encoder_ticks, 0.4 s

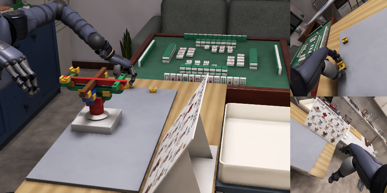R joints 91 77 -49 123 87 -99 43, 424 -334 329, 0 0 -100, 100 0 0, 96, tips 15 -12 123, 21 106 124, 4 106 125, -13 107 122, -28 104 102. L joints 86 88 -106 123 38 -60 79, 457 426 41, 3 2 -100, -90 -43 -4, 34, tips 15 -23 125, 24 -71 126, 6 -71 126, -10 -40 66, -21 -39 60. Torso joints 610. Camera 1033 -1199 743, -26 87 -41, 96 28 -2
3085,2927,1487,3451,3035,925,2538,96,15,-12,123,21,106,124,4,106,125,-13,107,122,-28,104,102,3025,3049,847,3452,2485,1363,2945,34,15,-23,125,24,-71,126,6,-71,126,-10,-40,66,-21,-39,60,610

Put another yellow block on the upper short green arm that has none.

3085,2926,1487,3450,3035,925,2538,96,15,-12,123,21,106,124,4,106,125,-13,107,122,-28,104,102,3012,3042,839,3445,2466,1374,2962,12,15,-28,124,24,-67,125,6,-67,125,-10,-40,65,-21,-39,59,610
